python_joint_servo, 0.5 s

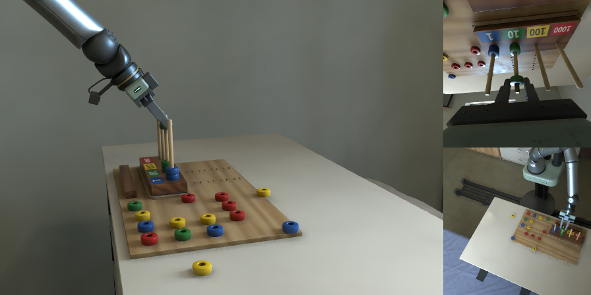R joints -73 41 -33 99 -21 22 70, 525 401 161, 60 -1 -80, 2 100 0, 28. Torso joints 517. Base. Camera 352 -701 371, 26 93 -24, 96 -27 -2
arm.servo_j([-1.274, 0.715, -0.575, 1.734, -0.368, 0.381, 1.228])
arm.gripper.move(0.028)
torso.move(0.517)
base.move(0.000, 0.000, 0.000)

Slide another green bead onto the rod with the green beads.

arm.servo_j([-1.286, 0.869, -0.594, 1.746, -0.349, 0.241, 1.295])
arm.gripper.move(0.000)
